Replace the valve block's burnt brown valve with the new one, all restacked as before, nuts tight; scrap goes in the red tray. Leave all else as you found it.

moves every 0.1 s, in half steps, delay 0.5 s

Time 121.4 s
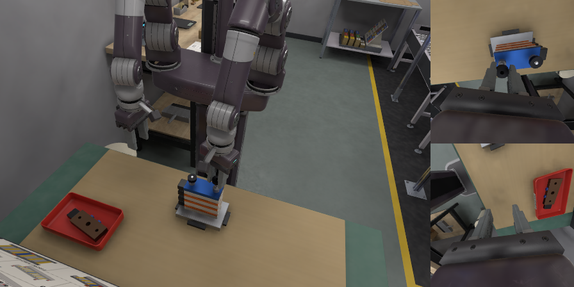C541 R449642410500600500457500410043e453530454 L509652384500600500420500560027e524536419

L500508502
L500504502500508500500
L500500502500550500500
L500498502500594500500
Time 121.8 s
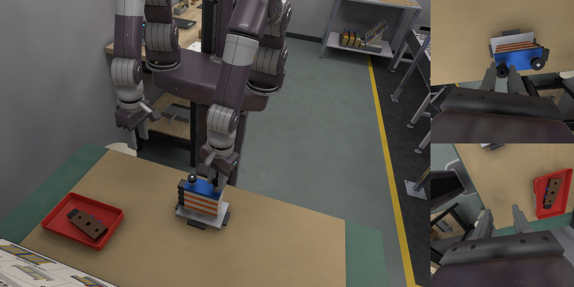C541 R449642410500600500457500410043e453530454 L509655384500600500420500560027e524537418

L500498502500614500500
L500498502498620500500
L500498502498620500500
L500498502498618498500
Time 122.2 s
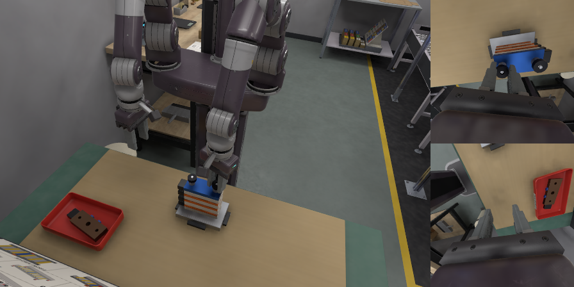C541 R449642410500600500457500410043e453530454 L509657384500600500422500562027e523539416

L500498502498620498500
L500498502500620500500
L500498500500620500500
L500498500500620498500
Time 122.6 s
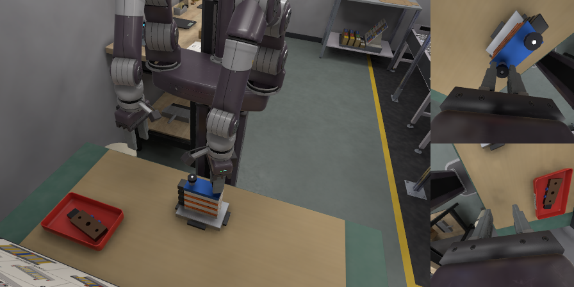C541 R449642410500600500457500410043e453530454 L509657384500600500489500599026e523539417

L500498500498620498500
L500498500498620500500
L500498500500618498500
L500498500500620498500
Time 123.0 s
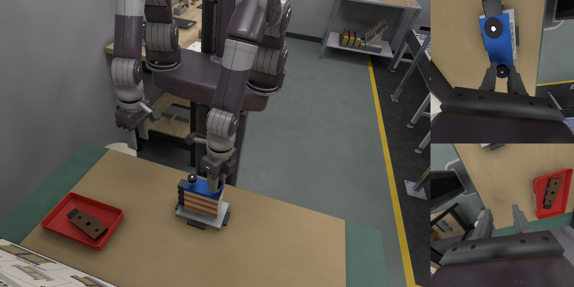C541 R449642410500600500457500410043e453530454 L509657384500600500571500571026e523539417

L500498500498620498500
L500498500498620500500
L500498500498620500500
L500498500498620498500
